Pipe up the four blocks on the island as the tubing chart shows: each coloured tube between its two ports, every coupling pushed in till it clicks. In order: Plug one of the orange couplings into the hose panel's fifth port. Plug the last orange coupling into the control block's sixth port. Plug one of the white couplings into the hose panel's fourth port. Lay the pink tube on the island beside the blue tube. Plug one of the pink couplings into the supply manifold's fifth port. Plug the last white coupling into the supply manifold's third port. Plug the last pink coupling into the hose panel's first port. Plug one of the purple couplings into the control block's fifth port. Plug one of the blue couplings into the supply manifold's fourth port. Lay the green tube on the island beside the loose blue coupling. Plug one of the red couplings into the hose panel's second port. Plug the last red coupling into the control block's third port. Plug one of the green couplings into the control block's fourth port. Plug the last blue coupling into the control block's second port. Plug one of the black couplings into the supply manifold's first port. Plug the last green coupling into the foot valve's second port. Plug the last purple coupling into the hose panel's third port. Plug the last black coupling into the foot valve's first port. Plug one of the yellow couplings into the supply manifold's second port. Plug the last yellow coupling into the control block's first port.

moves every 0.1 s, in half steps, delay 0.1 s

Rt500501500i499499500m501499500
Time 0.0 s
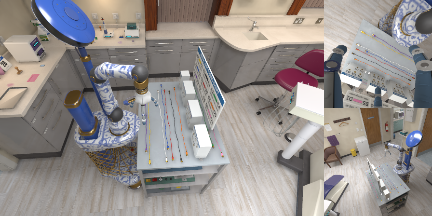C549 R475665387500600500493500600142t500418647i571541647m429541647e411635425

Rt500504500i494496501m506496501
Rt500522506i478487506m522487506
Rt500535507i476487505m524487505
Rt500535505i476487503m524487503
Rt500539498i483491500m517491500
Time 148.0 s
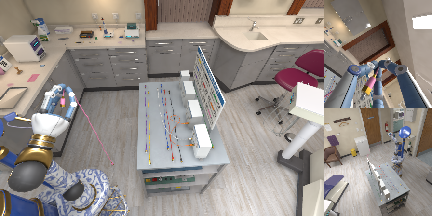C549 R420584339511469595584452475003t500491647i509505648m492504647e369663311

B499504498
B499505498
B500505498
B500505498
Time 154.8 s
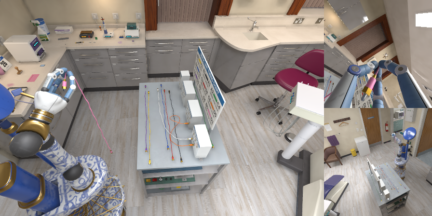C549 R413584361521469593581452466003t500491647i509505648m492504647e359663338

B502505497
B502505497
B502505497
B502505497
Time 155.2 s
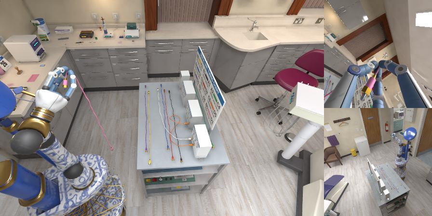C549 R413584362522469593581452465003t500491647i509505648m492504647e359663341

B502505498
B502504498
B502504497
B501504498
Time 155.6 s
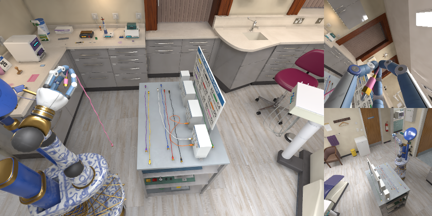C549 R413584364522469592581452465003t500491647i509505648m492504647e359663342

B501503498
B501503498
B501503498
B501503498
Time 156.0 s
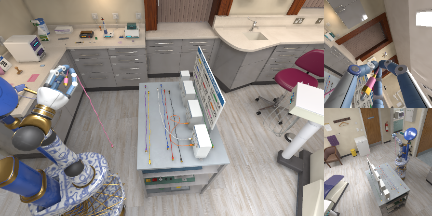C549 R413584365523469592580453464003t500491647i509505648m492504647e358663344

B501503499
B501502499
B501502499
hold
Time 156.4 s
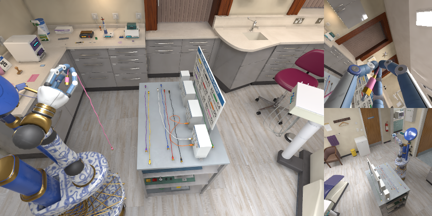C549 R413584366523469592580452464003t500491647i509505648m492504647e358663345

hold
B501501499
hold
hold
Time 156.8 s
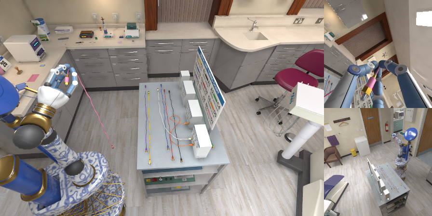C549 R413584367524469592580452464003t500491647i509505648m492504647e359663346

B500501499
B501504498
B502506497
B503507496
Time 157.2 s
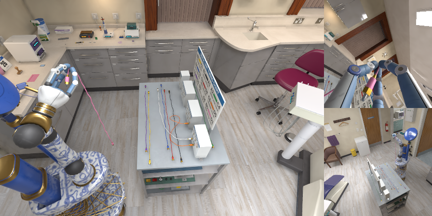C549 R413584367524469592580452463003t500491647i509505648m492504647e358663346

B504508495
B504509494
B503509494
B503508495
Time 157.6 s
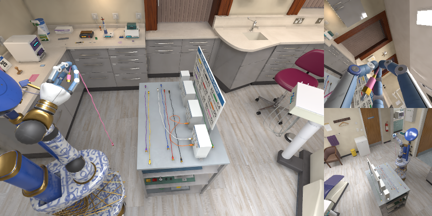C549 R413584370526469592579452462003t500491647i509505648m492504647e358663351

B503507496
B503506497
hold
hold
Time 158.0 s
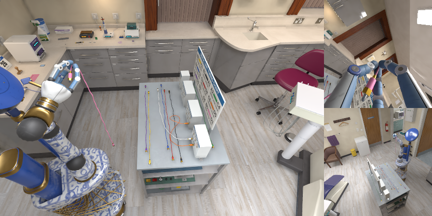C549 R413584372526469591579452461003t500491647i509505648m492504647e358663353

B500501499
hold
hold
B500501500
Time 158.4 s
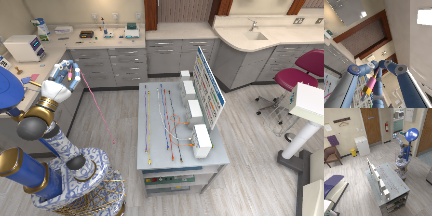C549 R413584373527469591579452461003t500491647i509505648m492504647e358663354

B501502499
hold
B501502499
B501503498
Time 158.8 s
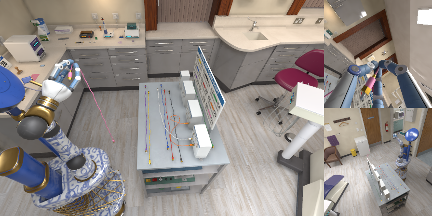C549 R414584373527469591579452461003t500491647i509505648m492504647e358663354

B501503498
B501503498
B501503498
B502504498
